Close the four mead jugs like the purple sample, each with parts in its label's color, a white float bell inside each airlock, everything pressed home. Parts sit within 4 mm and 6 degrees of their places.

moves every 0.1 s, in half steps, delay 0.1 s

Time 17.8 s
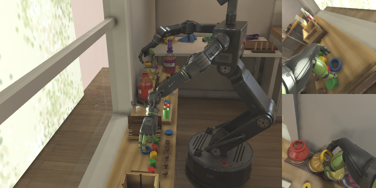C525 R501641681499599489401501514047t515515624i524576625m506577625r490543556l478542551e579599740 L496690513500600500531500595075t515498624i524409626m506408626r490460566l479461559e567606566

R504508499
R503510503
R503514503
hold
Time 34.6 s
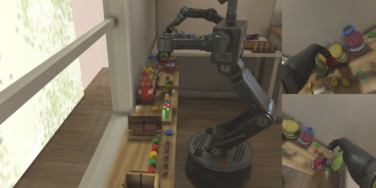C525 R548624762500600500401500517062t515508624i524585625m506585625r490540566l478539560e631589805 L527648700487599502598513486035t515481624i524430626m507431625r490459557l479459552e528597624

R490544398498482501500 L456460405501500504500
R492540399501482502500 L452458406500500506500
R494548403500484500500 L452464406500500506500
R492552405500484500500 L451470407500500506500
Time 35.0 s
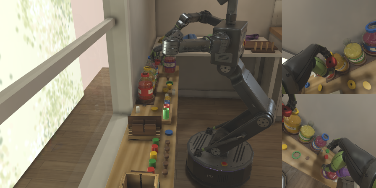C525 R546633742500600500400500505062t515508624i524585625m506585625r490540566l478539560e621592801 L518641682484599503598516486035t515481624i524430626m506432625r490458556l478459551e534595604

R495556406500484500500 L450474405
R496558410498484501500 L448482406502500506500
R495560413498484501500 L447490408502500506500
R495562413500484500500 L454500423500498506500
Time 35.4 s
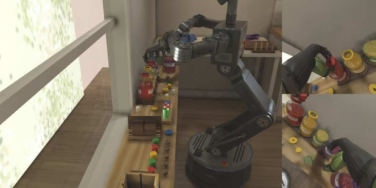C525 R543646722500600500400500493062t515508624i524585625m506585625r490540566l478539560e607598792 L505637661480598503597520486035t515481624i524430626m506432625r490458556l478459551e548597582

R493564413500484500500 L463506443
R492566418498484501500 L481504471
R491568420499484503500 L495500491501500502500
R487568422499484503500
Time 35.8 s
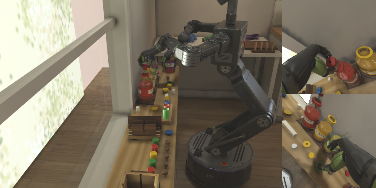C525 R540663700500600500402500479062t515508624i524585625m506585625r490540566l478539560e594609777 L498638651478597503597522487035t515481624i524430626m506432625r490458556l478459551e557600572

R485570421498482501500
R479570423500482500500
R475568428501484502500
R475556441499488503500e490558442
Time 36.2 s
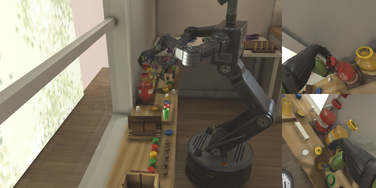C525 R535679683501600501406501467062t515508624i524585625m506585625r490540566l478539560e587618762 L498638651478597503596523487035t515481624i524430626m506432625r490458556l478459551e557600572

R479540459499492503500e501564455
R489520481499496503500e504542475
hold
R503498501
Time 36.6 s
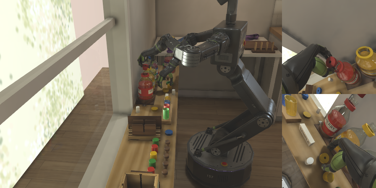C525 R532685678500600500407500463062t515508624i524585625m506585625r490540566l478539560e587627757 L498638651478597503596523487035t515481624i524430626m506432625r490458556l478459551e557600573

hold
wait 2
R503498503
R504498505 L506498504
hold
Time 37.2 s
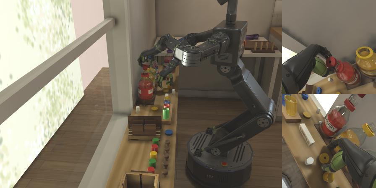C525 R532685678500600500407500463062t515508624i524585625m506585625r490540566l478539560e587627757 L498638651478597503596523487035t515481624i524430626m506432625r490458556l478459551e557600573

L503496503
hold
hold
L500504500494500502500
L497510499491500505500
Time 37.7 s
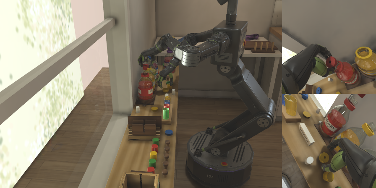C525 R532685678500600500407500463062t515508624i524585625m506585625r490540566l478539560e587627757 L498638651477597503596523487035t515481624i524430626m506432625r490458556l478459551e556600573

L497512499
L503510501
L510506499499500498500
L513502500498500494500
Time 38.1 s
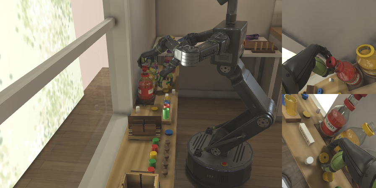C525 R532685678500600500407500463062t515508624i524585625m506585625r490540566l478539560e587627757 L498641651476597500596524486035t515481624i524430626m506432625r490458556l478459551e556601573

L504500501498500484500
L494500502497500473500
L491504503496500472500
L491506503497500478500
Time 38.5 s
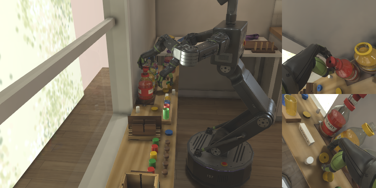C525 R532685678500600500407500463062t515508624i524585625m506585625r490540566l478539560e587627757 L498642651487599498598513486035t515480624i524429626m506432625r490458556l478459551e554600575

L496502501498500488500
hold
hold
L503502501t500487498i499508499m500507498r500499500
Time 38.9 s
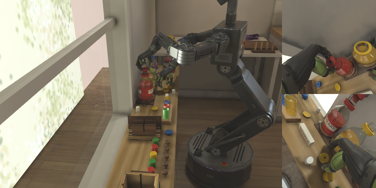C525 R532685678500600500407500463062t515508624i524585625m506585625r490540566l478539560e587627757 L497643651498600496599502485035t515480624i524430626m506432625r490458556l478459551e552599577

L503510501t500496499i500503499m500502499
L502512499t500501500i500499500m500499500r500501500
L502508499t500503500i500496500m500497500r500501500
Lt500504500i500495500m500495500
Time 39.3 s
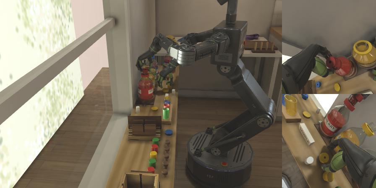C525 R532685678500600500407500463062t515508624i524585625m506585625r490540566l478539560e587627757 L497645651497600496599502485037t515482624i524429626m506431625r490458556l478459551e552600577

L503494501t500509500i500489500m500488500r500500503l500500503
L503470501t500505500i500492499r500501503l500501503
L507450495t500502500r500501507l501502506
L523452462i500499500
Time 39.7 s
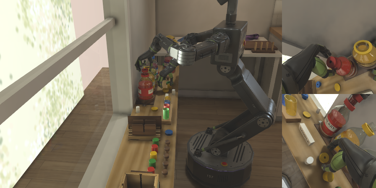C525 R532685678500600500407500463062t515508624i524585625m506585625r490540566l478539560e587627757 L497642651497600496599502485056t515489624i524419625m506419625r490459559l478459554e552599577

L542470426502500499500r500500504l500500503
L552492408r500500502l500500502
L552514408502500499500r500500502
L551532410501500497500e611524448
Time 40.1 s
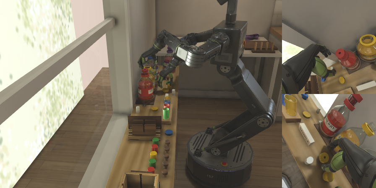C525 R532685678500600500407500463062t515508624i524585625m506585625r490540566l478539560e587627757 L505637634497600497599502486056t515489624i524418626m506418625r490460565l478460559e571602564

L549544415501500497500r500500501e613530458
L546550420502500499500e615526466
L547556422e615518477
L547562422
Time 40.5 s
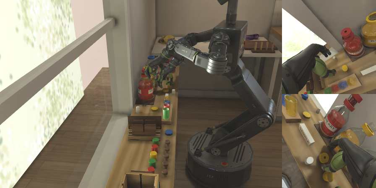C525 R532685678500600500407500463062t515508624i524585625m506585625r490540566l478539560e587627757 L515648615499600499599501486056t515489624i524418626m506418625r490460566l478461559e595607556

L544564425502500499500
L541570429
L538570434502498499500e574506506
L533560448e555504506
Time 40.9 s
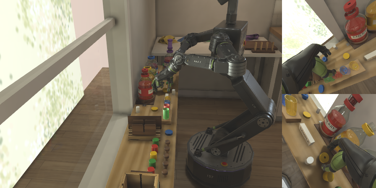C525 R532685678500600500407500463062t515508624i524585625m506585625r490540566l478539560e587627757 L524663599499600500599501485056t515489624i524418626m506418625r490460566l478461559e615608556

L524546464e534502505
L512524481e514504504
hold
hold
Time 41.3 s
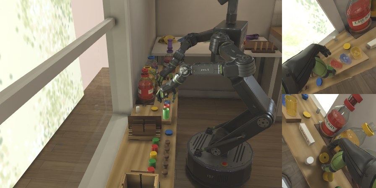C525 R532685678500600500407500463062t515508624i524585625m506585625r490540566l478539560e587627757 L528672592500600500599500486056t515489624i524418626m506418625r490460566l478461559e620609556

hold
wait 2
L499498503
hold
hold
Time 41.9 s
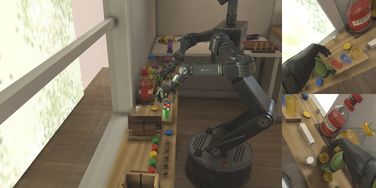C525 R532685678500600500407500463062t515508624i524585625m506585625r490540566l478539560e587627757 L527671592500600500599500486056t515489624i524418626m506418625r490460566l478461559e620609556

hold
L501526502t500495500i500505500m500505500
L501552502
L501552502t500495500i500505500m500505500
L501536502t500496500i500505500m500505500
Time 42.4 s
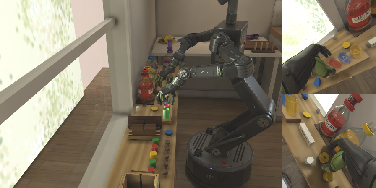C525 R532685678500600500407500463062t515508624i524585625m506585625r490540566l478539560e587627757 L527679592500600500599500486048t515485624i524422626m506422625r490460566l478461559e617610556

L503516501t500496500i500505500m500504500
L503502501t500496500i500506500m500504500
Lt500496500i500506500m500504500
Lt500496500i500506500m500504500
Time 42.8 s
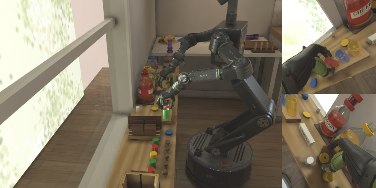C525 R532685678500600500407500463062t515508624i524585625m506585625r490540566l478539560e587627757 L527682592499600500599501486037t515480624i524429626m506428625r490460566l478461559e617611556

Lt500496500i500506500m500504500
Lt500501500i500501500m500504500
L501498502t500501500m500504500
L501490502m500502500
